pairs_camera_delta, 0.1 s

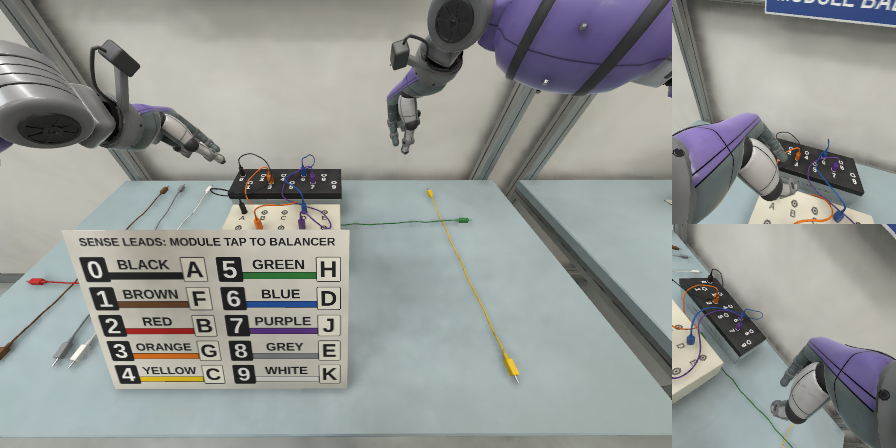R 130 -162 462, 11 75 65, -26 -61 75, 12, tips 15 28 124, 15 66 125, 6 43 74, -10 40 66. L -226 -134 430, 55 31 77, 50 62 -60, 16, tips 15 -25 125, 15 -68 125, 6 -43 74, -10 -40 66. Base. Head 0 46. Camera 512, 0 -70 -72

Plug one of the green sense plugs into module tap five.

R: position x=-1 y=+0 z=+2 rotation rx=-0.1 ry=+0.0 rz=+0.0 grip=+1 thumb thumb_x=+1 thumb_y=+0 thumb_z=+0 index index_x=+1 index_y=+0 index_z=+0 middle middle_x=+0 middle_y=+0 middle_z=+0 ring ring_x=+0 ring_y=+1 ring_z=-1 | L: position x=-1 y=+0 z=+2 rotation rx=-0.1 ry=+0.0 rz=+0.0 grip=-1 thumb thumb_x=+0 thumb_y=+0 thumb_z=-1 index index_x=+0 index_y=+0 index_z=+0 middle middle_x=+0 middle_y=+0 middle_z=+0 ring ring_x=+0 ring_y=+0 ring_z=+0 | base forward=-27 left=-24 turn_left=+0.0
